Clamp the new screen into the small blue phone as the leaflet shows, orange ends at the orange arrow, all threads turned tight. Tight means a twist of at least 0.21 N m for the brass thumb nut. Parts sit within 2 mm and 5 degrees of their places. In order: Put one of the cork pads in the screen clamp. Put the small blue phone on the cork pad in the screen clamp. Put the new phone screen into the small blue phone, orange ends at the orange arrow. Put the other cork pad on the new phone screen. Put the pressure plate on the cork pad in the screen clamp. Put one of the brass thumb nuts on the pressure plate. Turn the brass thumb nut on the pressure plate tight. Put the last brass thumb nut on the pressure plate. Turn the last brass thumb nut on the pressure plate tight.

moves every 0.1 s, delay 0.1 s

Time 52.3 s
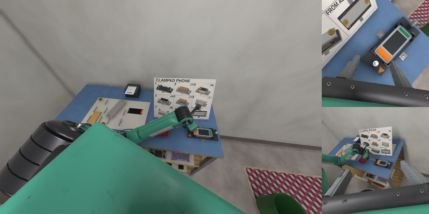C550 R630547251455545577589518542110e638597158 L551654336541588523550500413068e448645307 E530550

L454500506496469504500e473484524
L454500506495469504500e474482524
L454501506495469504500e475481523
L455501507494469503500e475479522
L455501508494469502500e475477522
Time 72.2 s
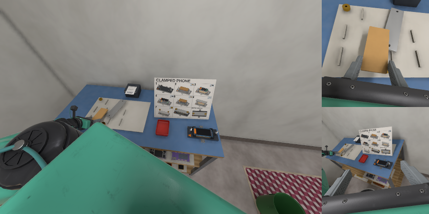C550 R630547251455545577589518542110e639597159 L392655351519572567596500472057e354566242 E530550

L564494493491516504500e494492539
L564495492490516505500e494492547
L565495492490516506500
L564494492490515506500
L564493492491515506500
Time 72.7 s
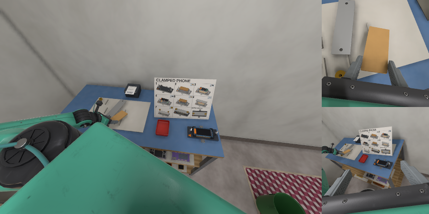C550 R630546251455545577589518542110e639597158 L426652347529584547584501446057e351561263 E530550

L563493492492516506500e513489583
L563493493494516506500e523483593
L564494492495515505500
L565494492497515503500
L565492493499516501500e542503570
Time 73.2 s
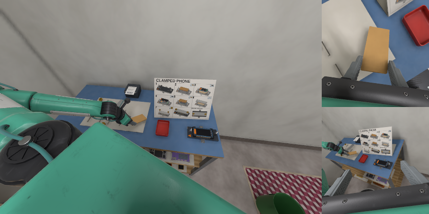C550 R630547251455545577589518542110e639598158 L459650343530591527566501425057e360558306 E530550

L565492493501516498500e545505562
L565493493502516496500e549506556
L565495493503515495500
L566496494504516493500
L566498493504516490500
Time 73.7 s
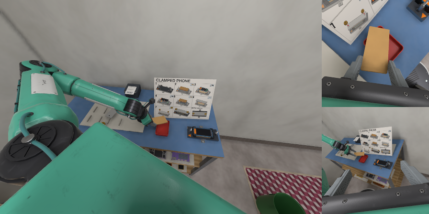C550 R630546251455545577589518542110e639597158 L493647340540589520542501409057e385559339 E530550

L566500493504516489500e550511532
L566502492503516488500e550512528
L566502493503516487500e549513523
L564503493502516487500e548515518
L562503493502516489500e546518514
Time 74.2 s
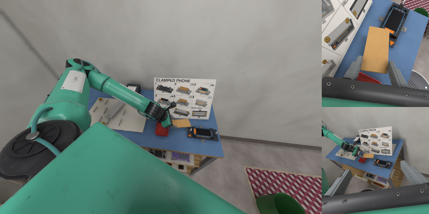C550 R630547251455545577589518542110e638598158 L528648336562578510515501401057e411566355 E530550

L558505493501514491500e543521510
L552506494500513492500e542515508
L544509495500511494500e541508507
L535511496501509496500e539505505
L523515498501506497500
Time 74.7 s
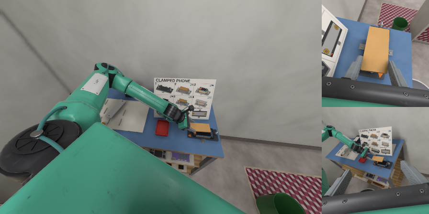C550 R630547250455545577589518542110e638598158 L557652333573569494491501400057e435574361 E530550

L512518499500504498500
L503517500e506515497
L499514501e500516496
L498508500e499511497
hold
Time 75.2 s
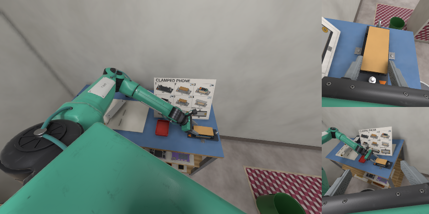C550 R630547250455545577589518542110e638598158 L562660332574567491486501401057e442580360 E530550

hold
hold
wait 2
L498499500
L497499500
hold
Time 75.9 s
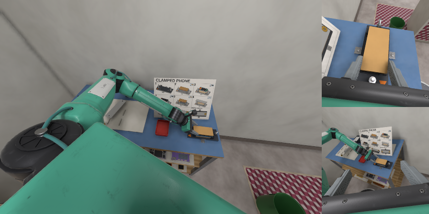C550 R630547250455545577589518542110e638598158 L562661332574567491486501401057e442581360 E530550

hold
L499499499
hold
L501501499
L505504499498499501500
L505507499
L503507499
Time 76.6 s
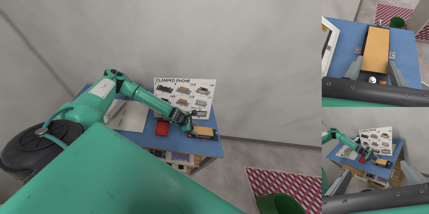C550 R630547250455545577589518542110e638598158 L563661332573567490487500401057e443581360 E530550

L500506500
hold
L498501500500500500511
hold
hold
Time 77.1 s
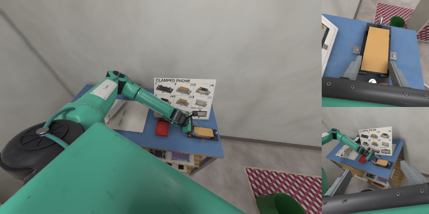C550 R630547250455545577589518542110e638598158 L564664332573567490487499401068e445583359 E530550

hold
hold
hold
L496489500500499500500
L492479501500498500500
L482476505500496500500
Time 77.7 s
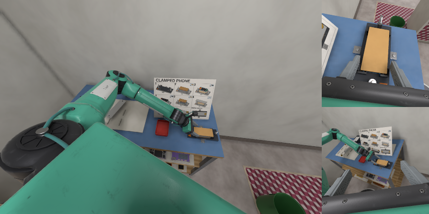C550 R630547250455545577589518542110e638598158 L563663332573568490488499401068e444582360 E530550

L471479509500493500500e466494497
L458484514500489499500e450500491
L448489517500486499500
L441494519500484499500e432514474
L438496520500483499500e431514467
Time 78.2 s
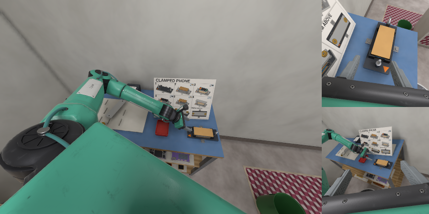C550 R630547250454545577589518542110e638598158 L546654338574568502503499400068e422581356 E530550

L437498521500483499500e434508464
L437498521500483499500e439501462
L437499520500483499500e444498459
L439498520500484500500e451490462
L451498516500487500500e465487472
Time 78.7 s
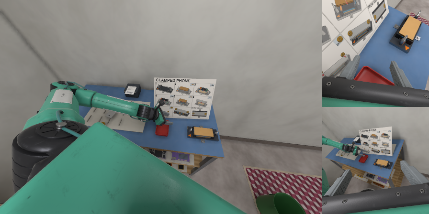C550 R630546251455545577589518542110e639597158 L514652349570567524533499406068e389584337 E530550

L465498511500491500500e477491479
L472500509500492500500e481498479
L472500509501493500500e480499477
L472499508501493499500e483500477
L473498507500493499500e484499478
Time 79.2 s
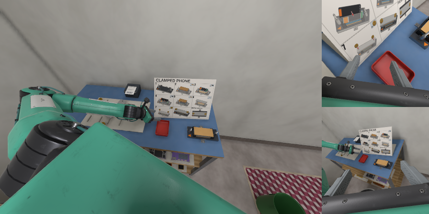C550 R630547251454545577589518542110e638598158 L495651356565567536549500413068e374579324 E530550

L474499507500493500500e486500479
L475500507500493500500e487501479
L475499507500493500500e488501479
L474499508500493500500e488498480
L472499508501493500500e488497479
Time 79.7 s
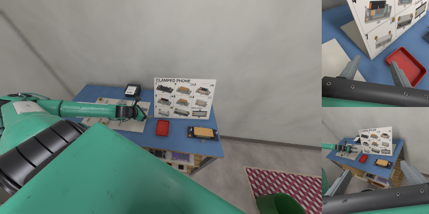C550 R630547251455545577589518542110e639598158 L482651360560567544559499419068e367578313 E530550

L470499508501492500500e489497478
L469499508500492500500e488500475
L469498509500492500500e489503473
L460498512500489500500e488513459
L446498516501486500500e488521443
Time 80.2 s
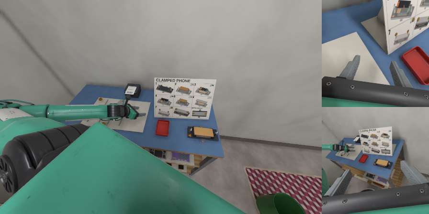C550 R630546251455545577589518542110e639597158 L468650364554567551569499428068e360577301 E530550

L436498517501484500500e492527435
L434498517500483500500e498531437
L437500517500485500500e504531448
L443501517500487500500e508529458
L450503515500490500500e509525469
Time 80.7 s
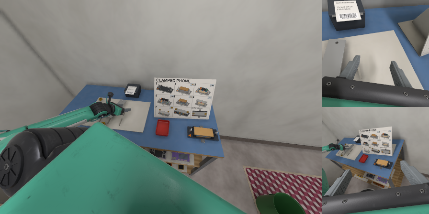C550 R630546251455545577589518542110e639597159 L434649375537566565587499450068e358592267 E530550

L456504513500492500500e509521477
L462505510500495500500e507516484
L468505508501497500500e506512489
L475505506e506511492
L481504504500499501500e506511494
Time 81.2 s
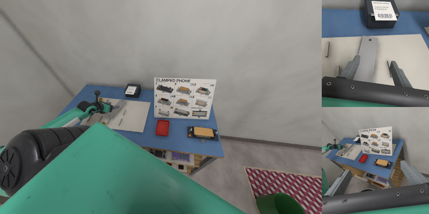C550 R630546251455545577589518542110e639597158 L415652381531566568591499459068e361598260 E530550

L488502502e505509496
hold
hold
hold
hold
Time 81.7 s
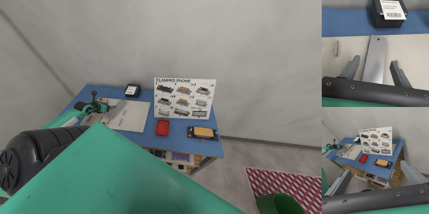C550 R630547251455545577589518542110e639597158 L410653382530566569592500460068e363602258 E530550

L500500499
L501500499
L501500499
hold
hold
L502505502
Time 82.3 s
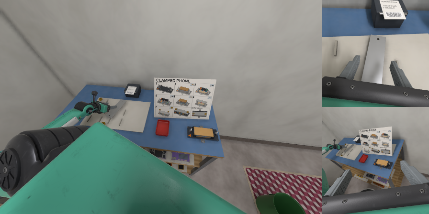C550 R630547251455545577589518542110e639597158 L410653382530566569592500460068e363602258 E530550

L504511506500501499500
L505516508
L505519508500501500500
L504518506500501500500
L502515504
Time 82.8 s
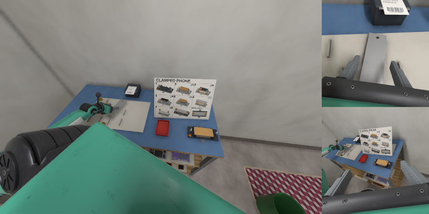C550 R630547251455545577589518542110e639597158 L413662386531566568591500459068e365606263 E530550

L501512501
L501509500
L500505499
L499503499
L499502499
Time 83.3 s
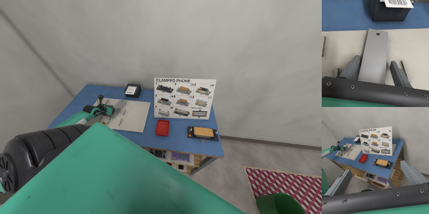C550 R630547251455545577589518542110e639597158 L413666387531566568591500459068e366607264 E530550

hold
hold
L500499499500500500470
hold
hold
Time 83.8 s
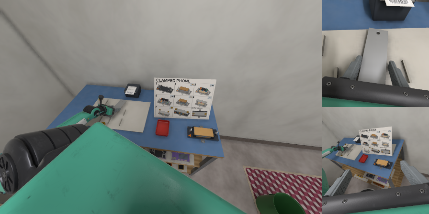C550 R630547251455545577589518542110e639597158 L413667387531566568591500459056e366608264 E530550

hold
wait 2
L500491499
L501483498e494491499
L508476494501503500500e493488498
L517474489501505500500e494489496
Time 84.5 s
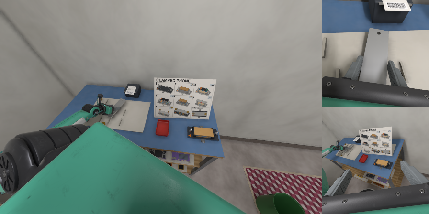C550 R630546251455545577589518542110e639597158 L414662386531566568591500458055e365606264 E530550

L528477482500508500500
L539481477500511500500
L547488471500514500500
L552493469501515499500e497495502
L554496467501516499500e498496505
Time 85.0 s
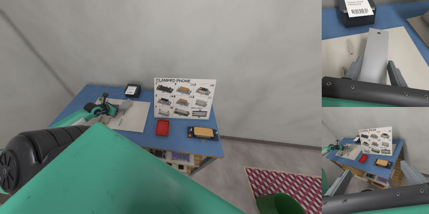C550 R630547251455545577589518542110e639597158 L432654375543567561582500442055e363602262 E530550

L555497466500516500500e499499509
L555496466500516500500e501501512
L555497466500516499500e503504515
L555496467500516499500e504506518
L556497468500516499500e507510523
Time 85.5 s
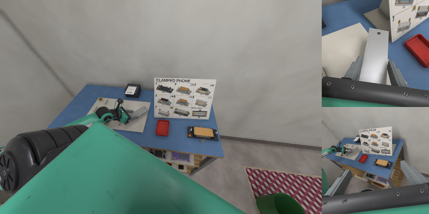C550 R630547251455545577589518542110e639597158 L461653358559566547562500422055e363602267 E530550

L557496470500516499500e511514528
L558496472501516499500e517519531
L559496476501516500500
L560496480500517500500
L561496484500517499500
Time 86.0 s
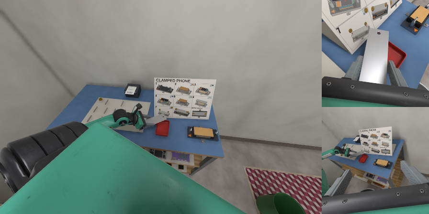C550 R630547251455545577589518542110e639597158 L491652343569566529538500408055e371612281 E530550

L561496487500516499500
L561495489500516499500
L562494490500516500500
L561495491500516500500
L559496491500515499500
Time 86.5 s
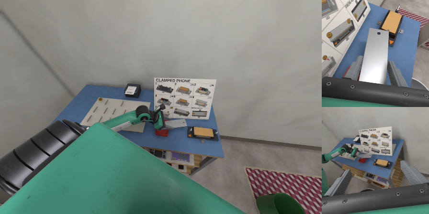C550 R630547251455545577589518542110e639597158 L523650337575566508510500401055e393628300 E530550

L554498492500513499500
L549500493500511500500
L542501494500509500500
L536502495500506499500
L530503496500504499500
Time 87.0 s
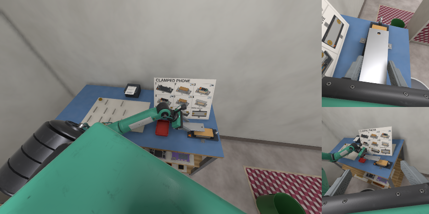C550 R630547251455545577589518542110e638598158 L550651333575566492489500401055e423637313 E530550

L524504497
L517503498501501500500
L512503498
hold
hold
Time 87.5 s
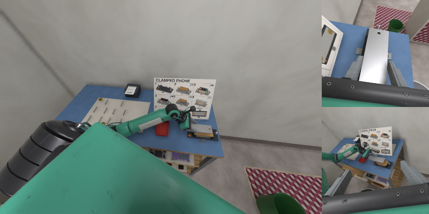C550 R630547251455545577589518542110e638598158 L559653333575566490487500401055e432639314 E530550

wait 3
L498499500
hold
hold
L498498500
hold
L500498500
L506499499
